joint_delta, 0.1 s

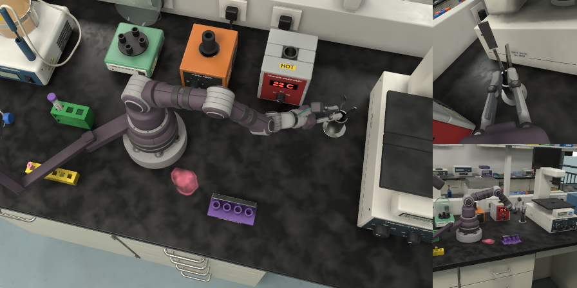R joints -39 66 13 83 -28 -26 142, 224 410 956, 21 91 -35, 98 -22 0, 9. Camera 501 -97 1901, -35 20 -91, 53 85 -1

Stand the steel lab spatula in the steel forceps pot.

R500503500499499499499519
